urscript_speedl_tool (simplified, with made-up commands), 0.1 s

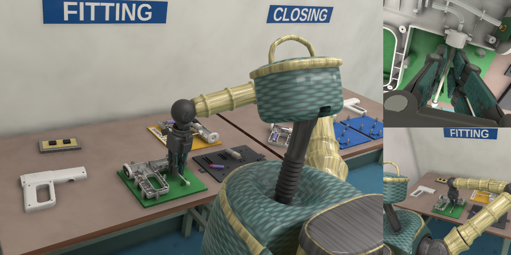R 35 752 1177, 0 100 -1, 83 1 55, 13. Camera 791, 5 44 90, 99 -12 0

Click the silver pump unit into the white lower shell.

speedl(in_tool([-0.009, 0.003, -0.107, 0.01, -0.01, 0.18]), a=5)
rq_move(168)
